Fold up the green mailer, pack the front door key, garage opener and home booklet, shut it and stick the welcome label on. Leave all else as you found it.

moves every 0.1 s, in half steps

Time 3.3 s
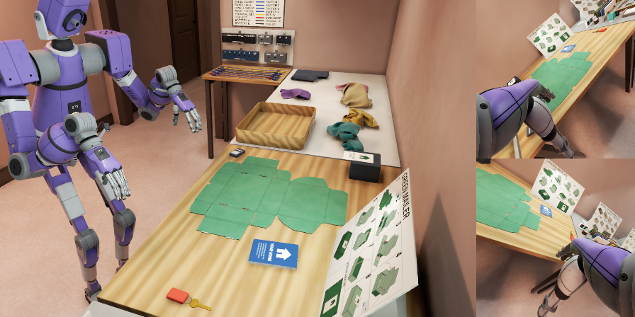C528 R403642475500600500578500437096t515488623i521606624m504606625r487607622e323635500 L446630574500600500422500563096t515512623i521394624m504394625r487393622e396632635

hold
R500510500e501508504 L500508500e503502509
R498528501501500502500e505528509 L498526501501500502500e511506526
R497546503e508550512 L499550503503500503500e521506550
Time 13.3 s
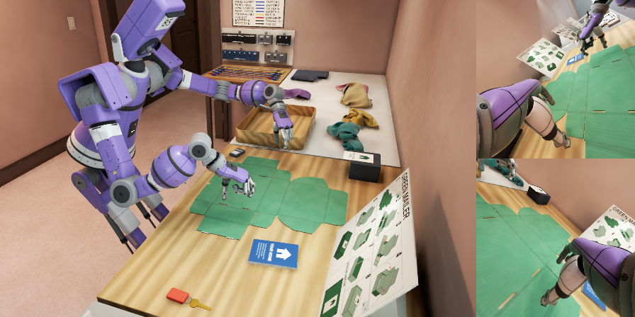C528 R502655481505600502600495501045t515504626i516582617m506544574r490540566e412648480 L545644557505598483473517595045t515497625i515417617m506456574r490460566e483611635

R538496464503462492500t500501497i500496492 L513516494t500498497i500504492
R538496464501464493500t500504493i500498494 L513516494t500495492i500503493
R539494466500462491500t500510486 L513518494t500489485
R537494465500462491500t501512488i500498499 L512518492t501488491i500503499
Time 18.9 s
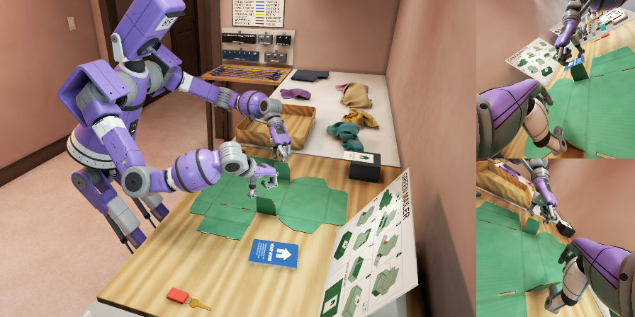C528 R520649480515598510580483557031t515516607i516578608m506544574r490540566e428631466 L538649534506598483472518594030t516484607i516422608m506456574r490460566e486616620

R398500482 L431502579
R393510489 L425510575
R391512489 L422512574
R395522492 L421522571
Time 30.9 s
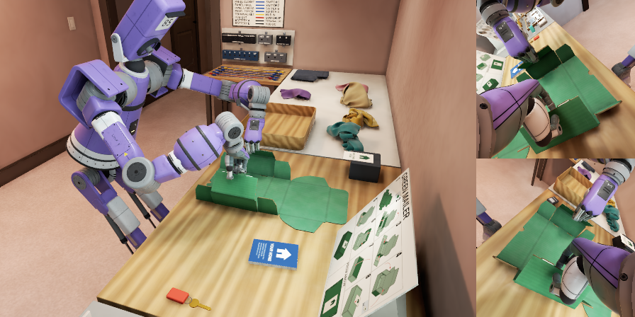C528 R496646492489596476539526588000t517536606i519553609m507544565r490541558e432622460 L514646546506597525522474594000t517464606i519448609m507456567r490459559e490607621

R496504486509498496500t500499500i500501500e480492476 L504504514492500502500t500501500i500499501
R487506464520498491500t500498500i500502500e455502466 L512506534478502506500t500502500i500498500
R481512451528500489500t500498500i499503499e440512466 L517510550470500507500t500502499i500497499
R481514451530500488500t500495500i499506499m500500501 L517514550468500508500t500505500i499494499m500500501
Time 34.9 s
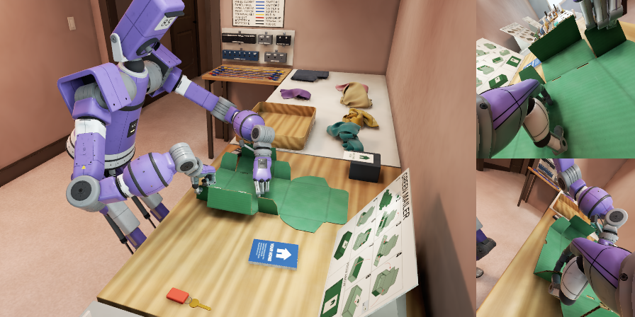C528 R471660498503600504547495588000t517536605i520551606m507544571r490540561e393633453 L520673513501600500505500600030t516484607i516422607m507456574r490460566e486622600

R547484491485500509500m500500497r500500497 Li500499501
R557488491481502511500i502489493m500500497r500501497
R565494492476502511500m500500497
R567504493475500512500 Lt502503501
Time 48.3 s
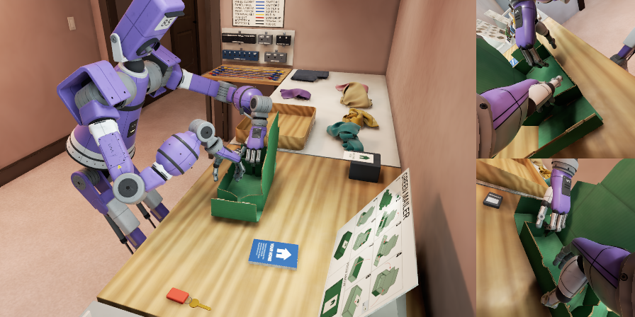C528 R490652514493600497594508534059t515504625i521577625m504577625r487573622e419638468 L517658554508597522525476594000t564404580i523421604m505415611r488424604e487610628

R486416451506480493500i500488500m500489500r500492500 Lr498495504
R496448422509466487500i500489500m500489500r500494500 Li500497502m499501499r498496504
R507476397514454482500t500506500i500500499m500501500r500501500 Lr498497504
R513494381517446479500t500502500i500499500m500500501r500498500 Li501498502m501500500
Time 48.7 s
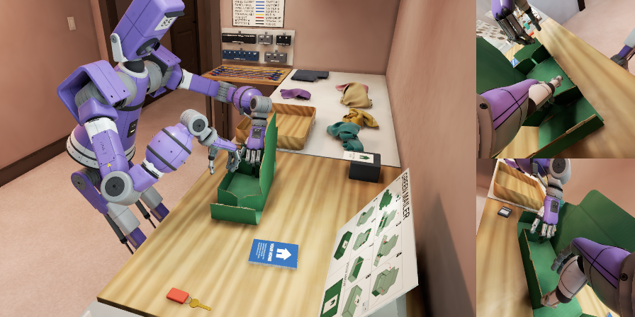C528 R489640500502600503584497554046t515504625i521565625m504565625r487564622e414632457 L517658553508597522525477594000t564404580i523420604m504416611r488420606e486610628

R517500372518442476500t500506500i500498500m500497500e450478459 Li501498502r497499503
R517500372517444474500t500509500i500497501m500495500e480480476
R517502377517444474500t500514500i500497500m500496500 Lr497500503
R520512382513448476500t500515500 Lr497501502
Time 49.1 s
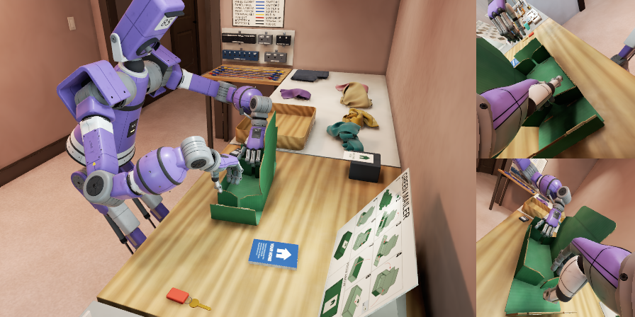C528 R492639474515597519554476581035t515514625i521564626m504563625r487563622e408627451 L517658553508597521525477594000t564404580i523419605m505416611r487419607e486610628

R522536406508462483500t500515500m500499500 Lr497502502
R526566428502478490500t500507500
R528598456493498499500t500505499i500497499m500498499 Lr498503502
R526602475488508503500t500504500i500499500m500500499 Li501499501r498503501
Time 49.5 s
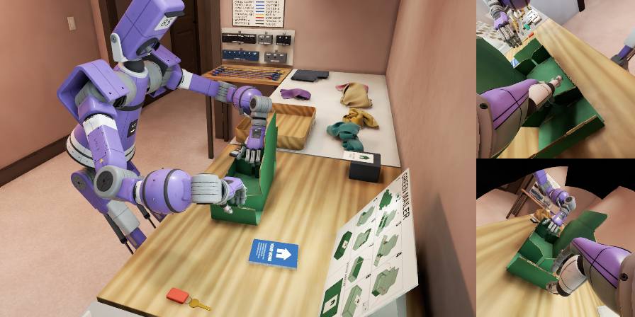C528 R497651459520595526537468587021t515526625i521562625m504562625r487563622e416624451 L517658553508597521526477594000t564404580i523419605m505416611r487420607e486610628

R515564491t500504499m500499500 Lr498503501
Rt500506499i500499500 Lr498503501
R504506503i500498499m500499500
R503504501t500504499i500497499
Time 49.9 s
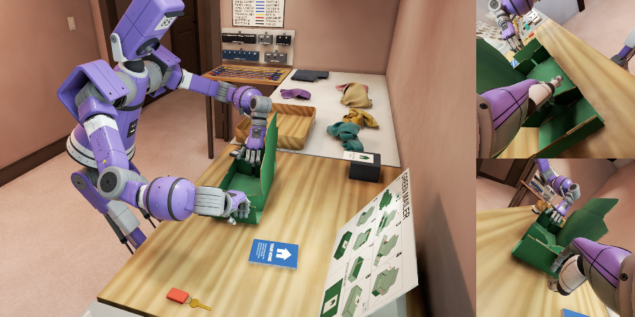C528 R499659457520596522540472587014t515532623i521561625m504561625r487563622e417625453 L517658553508597521526477594000t564404580i523419605m505416611r487422606e486610628

Li502499501
R504512503t500497501i500503501m500502501
R505540506t500501500i500502500m500501500 Li502499502
R506562513t500502500i500501500m500499500
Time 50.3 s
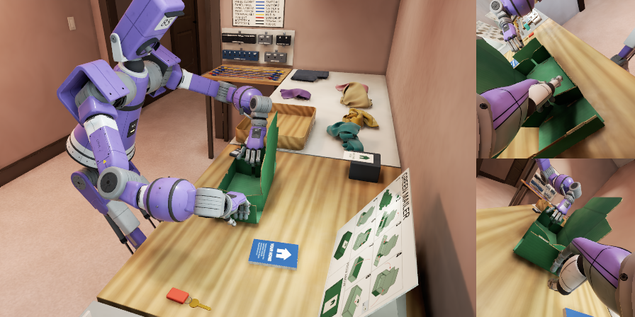C528 R499662458520596521540472588014t515532624i521561625m504562625r487563622e417626454 L517658553508597521526477594000t564404580i523420604m505416611r487423606e486610628

R508546521t500499501i500501501m500501501
R510512526504500498500m500501501 Lr497499502
R512486530516500492500m500502501 Li501498502
R510472531529498486500
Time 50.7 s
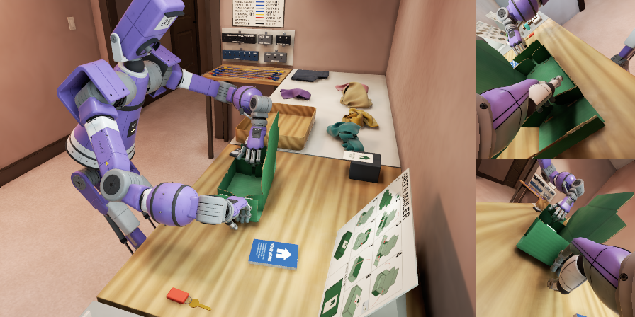C528 R500666463522594526539467586014t515531624i521560625m504560625r487563622e417629456 L517657553508597521525477594000t564404580i524420605m505416611r486424605e486610628

R513468536537494485500i500502500m500504500 L504526509i500498501r498498502
R514470540541492483500i500505501
R515474542539492484500i500508502m500502500
R514474540540492486500i500508502m500499500 Lr499498503
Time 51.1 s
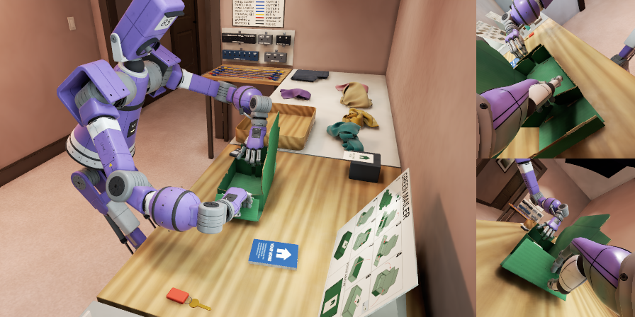C528 R502659471530580551530441575016t515531625i521560625m504564625r487563622e420631460 L517657553508597521525477594000t564404580i523420605m505416611r486423605e486610628

R515470533532490489500 Lr499498503
R514468531523490492500i501504501
R514474535512490497500i501500500 Lr499498503
R514486540502490499500i500497499
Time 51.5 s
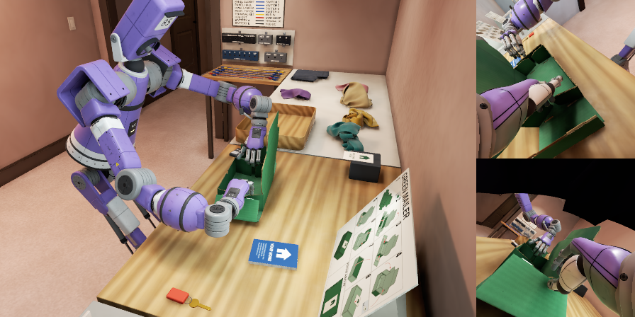C528 R504652479531568566521427565018t515531625i521566626m504562625r487563622e425631464 L517657553508597521525477594000t564404580i523420605m505416611r487422605e486610628

R516498539490490502500
R515508533483492506500 Li500499501r499498503
R510508517
Lr498499502
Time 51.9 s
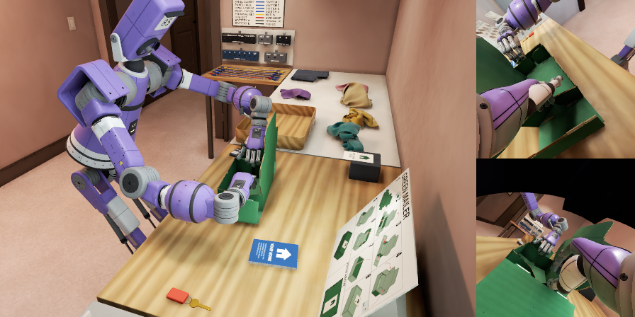C528 R507652485526574562519433572016t515532625i521563625m504562625r487563622e428631466 L517658553508597522525477594000t564404580i523420605m505416611r488421606e486610628

hold
R502502499500500500500t499500499
Lr497500502
Lr497501501
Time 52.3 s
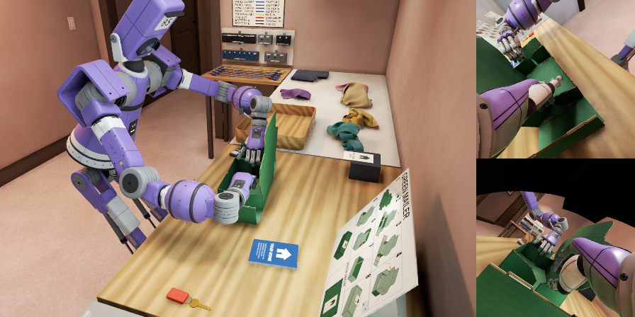C528 R506652485526574562519433572016t515532624i521563625m504562625r487563622e427631466 L517658553508597522525477594000t564404580i523420605m505416611r487420606e486610628

Rt500499500
Li501498501
Lr498501502
Lr498502502
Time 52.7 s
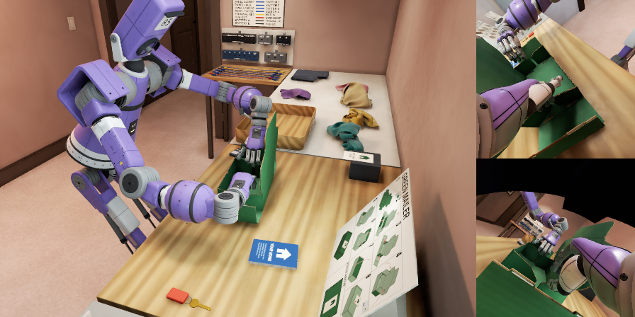C528 R506652485526574562519433572017t515531624i521563625m504562625r487563622e427631466 L517658553508597522526477594000t564404580i523419605m505416611r487421606e486610628

hold
R498500496491500504500
R490496487471498514500 Li502499501
R481490478452496520500
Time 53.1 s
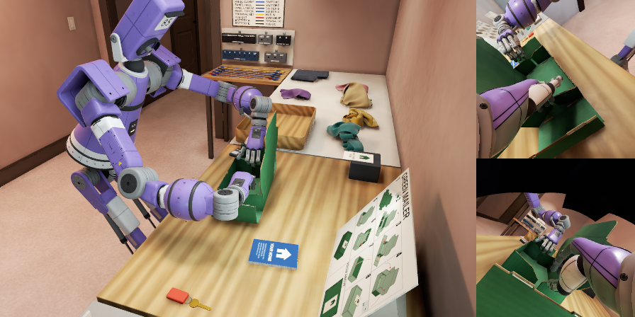C528 R505652484522580555521441578017t515531624i521563625m504562625r487563622e426630464 L517658553508597521526477594000t564404580i523419605m505416611r487422606e486610628

R476488474447494523500
R476494476448494522500 Li501499502
R481506483456496519500
R489518492465498514500e499484483
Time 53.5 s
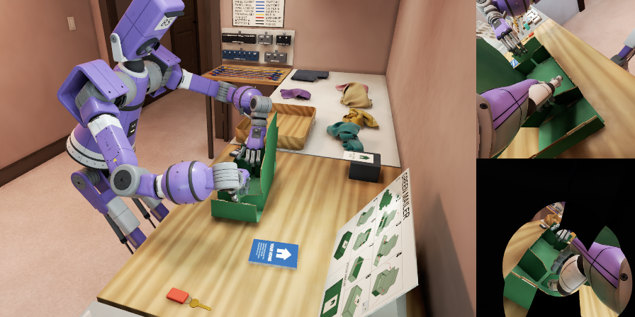C528 R499652477506598520524479595017t515531624i521563625m504562625r487563622e424625457 L517658553508597522526477594000t564404580i523420605m505416611r487422606e486610628

R496530497472498511500 Li501499502
R502536504479500508500
R503534507482500504500
R503528516486500504500 Lr498500501
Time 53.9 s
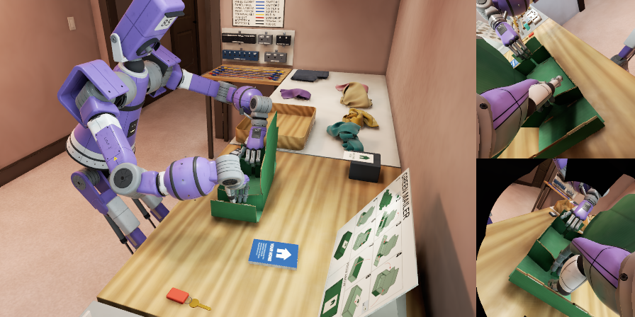C528 R498658477502600506525494597017t515531624i521563625m504562625r487563622e424625457 L517658553508597521526477594000t564404580i523420605m505416611r487422606e487610628

R507516525490500502500 Li501498502
R511508532
R512502534496500502500
R509484529
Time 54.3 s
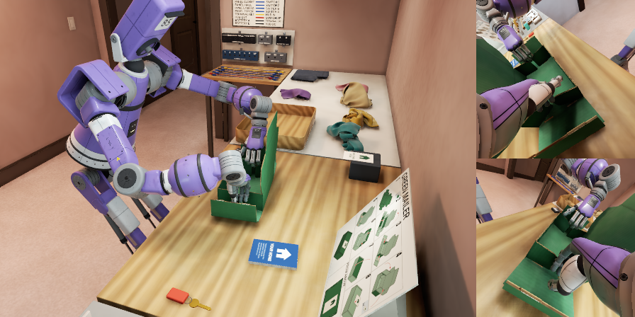C528 R499660483500600501525499597016t515531624i521562625m504562625r487563622e426626459 L517658553508597522525477594000t564404580i523420605m505416611r487422605e487610628

R509436514502500499500 Lr498500502
R506402493507500497500 Li501497502
R498406463514504493500
R493432433523508487500
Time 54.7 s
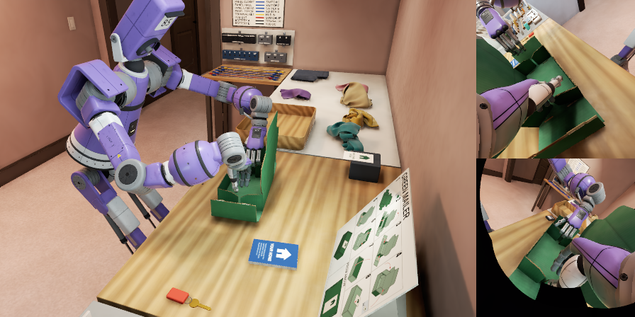C528 R500644482503600505526494596016t515531624i521562625m504562625r487563622e428622456 L517658553508597522526477594000t564404580i523420605m505416611r487422605e487610628

R489464401533510480500
R487498389534514479500
R491536405524516484500 Lr498500503
R501572436510514493500
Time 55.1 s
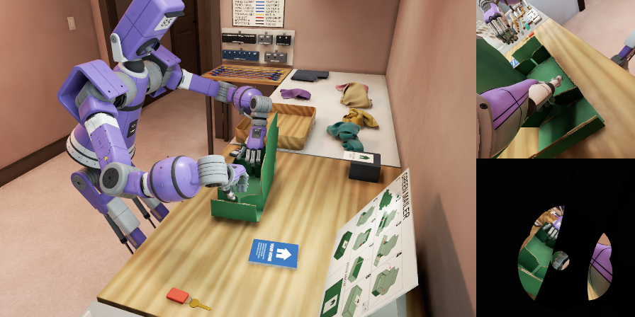C528 R497641463518595525532470590016t515531624i521562625m504562625r487563622e419622451 L517658553508597522525477594000t564404580i523419605m505416611r487422605e487610628

R510602464497514499500
R511600481493512503500
R507558492495508503500 Li501499501
R505520497
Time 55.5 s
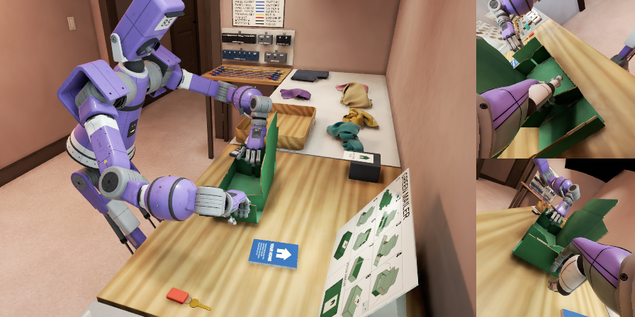C528 R499659457519596522540472587016t515531624i521562625m504562625r487563622e418625453 L517657553508597521525477594000t564404580i523419605m505416611r487422606e486610628

hold
R503502501498500501500
R503510501495498503500
R504526505486494507500 Lr498500501
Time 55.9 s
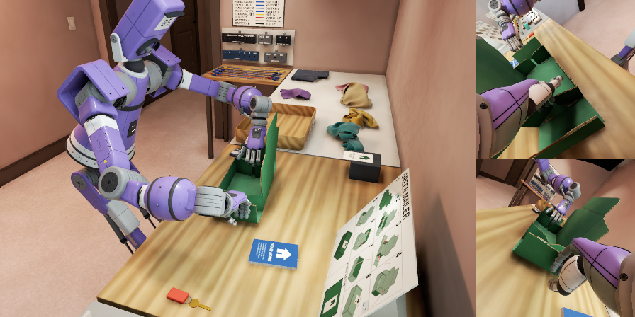C528 R499659457519596520540473588016t515531624i521562625m504562625r487563622e418625453 L517657553508597521525477594000t564404580i523419605m505416611r487422606e486610628

R506540508477492508500
R507546510474492510500 Li501500501
R507540514476492509500
R508524523482496509500
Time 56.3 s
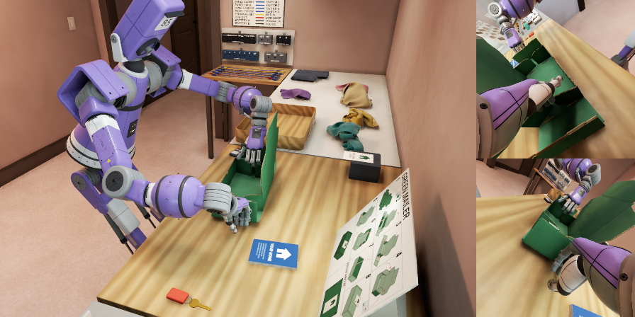C528 R499668458512599505536491593016t515531624i521562625m504562625r487563622e420626455 L517658553508597522525477594000t564404580i523420605m505416611r487422605e486610628

R510512526489498505500
R508504523496500502500m500501501
R507498519508500498500m500505502 Lr498500502
R504490514523502492500m500506502 Li500497501
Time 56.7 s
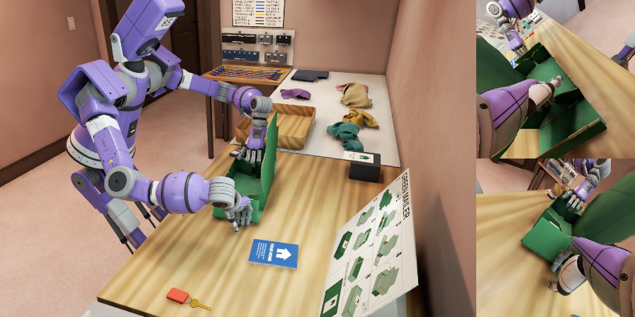C528 R500669462510599502535494593014t515531624i521562625m504558624r487563622e420627456 L517658553508597522525477594000t564404580i524421605m505416611r486422606e487610628

R503484512537504485500m500507502
R503480512549504481500m500508502
R504476514551504481500
R506472522547502482500 Li500498502r500500502
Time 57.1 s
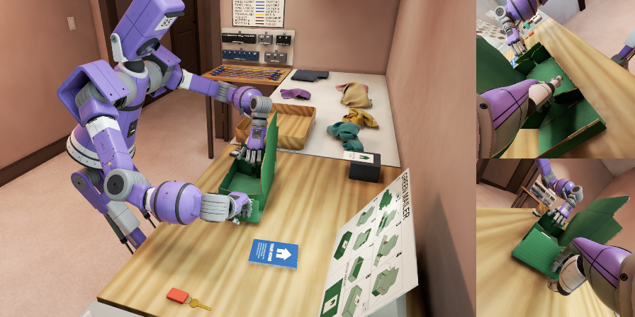C528 R501664466523592532535462585018t515531624i521562625m504564626r487563622e419630458 L517658553508597522525477594000t564404580i523420604m505416611r486422606e486610628

R509472529542500482500
R512474534541496483500m499500501 Lr500500501
R514474535538492487500i500502501m500497499 Lr500500501
R514470533532490489500
